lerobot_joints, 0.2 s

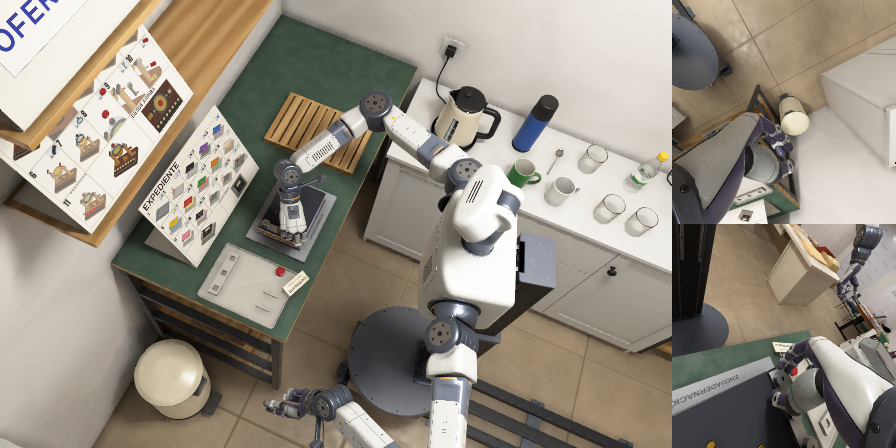R joints 81 42 -101 87 123 -61 -84, 503 -132 90, 3 3 -100, -41 91 2, 32, tips 15 23 124, 24 70 125, 6 70 125, -10 40 66, -22 40 59. L joints 44 95 -70 131 46 -43 -124, 463 402 160, 95 -3 -31, 31 1 95, 10, tips 15 -34 124, 24 -59 125, 7 -60 125, -10 -40 66, -21 -39 59. Torso joints 778. Camera 398 645 1703, -1 -46 -89, -98 -17 10
{"right_j1.pos": 80.6, "right_j2.pos": 41.8, "right_j3.pos": -100.7, "right_j4.pos": 87.3, "right_j5.pos": 123.1, "right_j6.pos": -60.8, "right_j7.pos": -84.0, "right_grip.pos": 33, "right_thumb_x.pos": 14.9, "right_thumb_y.pos": 23.4, "right_thumb_z.pos": 124.1, "right_index_x.pos": 23.7, "right_index_y.pos": 69.7, "right_index_z.pos": 125.0, "right_middle_x.pos": 6.4, "right_middle_y.pos": 70.1, "right_middle_z.pos": 125.1, "right_ring_x.pos": -9.9, "right_ring_y.pos": 40.0, "right_ring_z.pos": 66.0, "right_little_x.pos": -21.6, "right_little_y.pos": 39.6, "right_little_z.pos": 59.2, "left_j1.pos": 44.4, "left_j2.pos": 95.1, "left_j3.pos": -69.8, "left_j4.pos": 130.6, "left_j5.pos": 45.9, "left_j6.pos": -43.0, "left_j7.pos": -124.5, "left_grip.pos": 10, "left_thumb_x.pos": 15.2, "left_thumb_y.pos": -34.4, "left_thumb_z.pos": 124.4, "left_index_x.pos": 23.5, "left_index_y.pos": -59.1, "left_index_z.pos": 125.1, "left_middle_x.pos": 6.6, "left_middle_y.pos": -59.6, "left_middle_z.pos": 125.1, "left_ring_x.pos": -10.0, "left_ring_y.pos": -40.3, "left_ring_z.pos": 65.6, "left_little_x.pos": -21.2, "left_little_y.pos": -38.9, "left_little_z.pos": 59.3, "t1.pos": 777.7}

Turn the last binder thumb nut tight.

{"right_j1.pos": 80.8, "right_j2.pos": 32.5, "right_j3.pos": -100.2, "right_j4.pos": 76.1, "right_j5.pos": 124.3, "right_j6.pos": -80.1, "right_j7.pos": -106.9, "right_grip.pos": 33, "right_thumb_x.pos": 14.8, "right_thumb_y.pos": 23.3, "right_thumb_z.pos": 124.2, "right_index_x.pos": 23.7, "right_index_y.pos": 69.7, "right_index_z.pos": 125.0, "right_middle_x.pos": 6.4, "right_middle_y.pos": 70.1, "right_middle_z.pos": 125.1, "right_ring_x.pos": -9.9, "right_ring_y.pos": 40.1, "right_ring_z.pos": 66.1, "right_little_x.pos": -21.3, "right_little_y.pos": 39.5, "right_little_z.pos": 58.5, "left_j1.pos": 44.3, "left_j2.pos": 95.2, "left_j3.pos": -69.8, "left_j4.pos": 130.7, "left_j5.pos": 45.9, "left_j6.pos": -42.9, "left_j7.pos": -124.5, "left_grip.pos": 10, "left_thumb_x.pos": 15.2, "left_thumb_y.pos": -34.5, "left_thumb_z.pos": 124.3, "left_index_x.pos": 23.5, "left_index_y.pos": -58.9, "left_index_z.pos": 125.1, "left_middle_x.pos": 6.5, "left_middle_y.pos": -60.4, "left_middle_z.pos": 125.2, "left_ring_x.pos": -10.1, "left_ring_y.pos": -40.2, "left_ring_z.pos": 65.4, "left_little_x.pos": -20.9, "left_little_y.pos": -38.9, "left_little_z.pos": 59.4, "t1.pos": 777.5}
